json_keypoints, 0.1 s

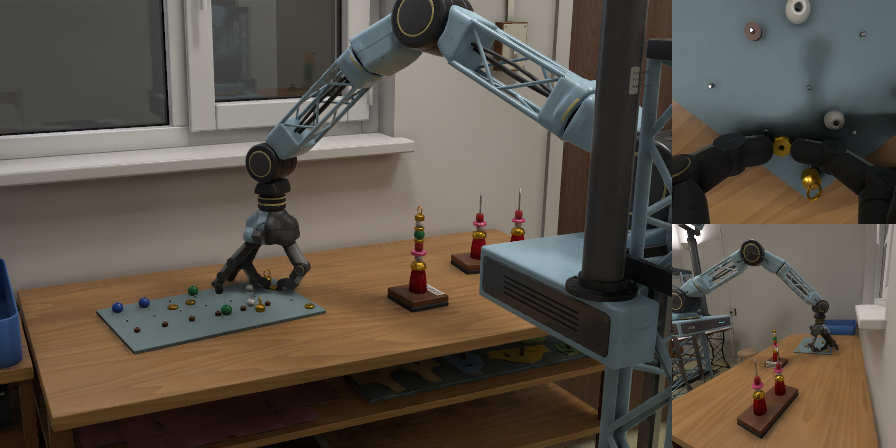R 788 345 12, 0 1 -100, 68 74 0, 14, tips 0 -22 158, 30 118 162, 0 16 160, -30 115 165. Base. Camera -875 940 629, 88 -39 -26, -41 -91 0
{"arm": {"points": [788.4, 344.2, 132.0, 776.3, 332.5, 12.0, 799.6, 357.8, 12.1], "thumb": [0.0, -21.9, 157.6], "index": [30.3, 118.4, 162.3], "middle": [0.0, 15.8, 159.6], "ring": [-30.3, 115.4, 164.6]}, "base": [0.0, 0.0, 0.000]}

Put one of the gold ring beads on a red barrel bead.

{"arm": {"points": [788.4, 344.2, 131.3, 781.0, 337.5, 11.3, 794.7, 352.4, 11.3], "thumb": [0.0, -18.3, 156.0], "index": [30.3, 111.2, 167.7], "middle": [0.0, 10.3, 157.2], "ring": [-30.3, 107.4, 169.6]}}
